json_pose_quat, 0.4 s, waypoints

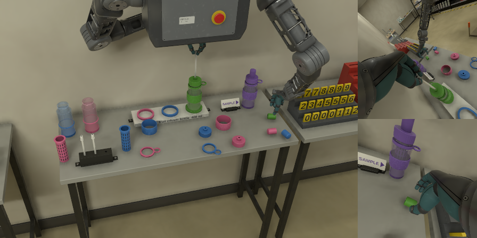R 188 -492 65, 6 15 -99, 95 -30 1, 52, tips 15 13 124, 23 80 125, 6 80 125, -10 40 66. L 324 -114 352, 3 -7 -100, 29 95 -6, 4, tips 16 -37 124, 24 -56 126, 6 -57 125, -10 -42 59. Base. Camera -1210 346 1213, 76 -19 -62, -23 -97 1
{"right": {"position": [0.188, -0.492, 0.065], "rotation": [0.044, -0.804, -0.589, -0.071], "gripper": 0.052, "thumb": [0.015, 0.013, 0.124], "index": [0.023, 0.080, 0.125], "middle": [0.006, 0.080, 0.125], "ring": [-0.010, 0.040, 0.066]}, "left": {"position": [0.324, -0.114, 0.352], "rotation": [0.020, 0.148, 0.988, -0.032], "gripper": 0.004, "thumb": [0.016, -0.037, 0.124], "index": [0.024, -0.056, 0.126], "middle": [0.006, -0.057, 0.125], "ring": [-0.010, -0.042, 0.059]}, "base": [0.000, 0.000, 0.000]}

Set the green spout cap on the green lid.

{"right": {"position": [0.188, -0.492, 0.054], "gripper": 0.044, "thumb": [0.015, 0.020, 0.124], "index": [0.023, 0.077, 0.125], "middle": [0.006, 0.077, 0.125], "ring": [-0.010, 0.040, 0.064]}, "left": {"position": [0.326, -0.115, 0.341], "gripper": 0.000, "thumb": [0.016, -0.049, 0.120], "index": [0.022, -0.050, 0.123], "middle": [0.006, -0.050, 0.121], "ring": [-0.010, -0.042, 0.058]}}
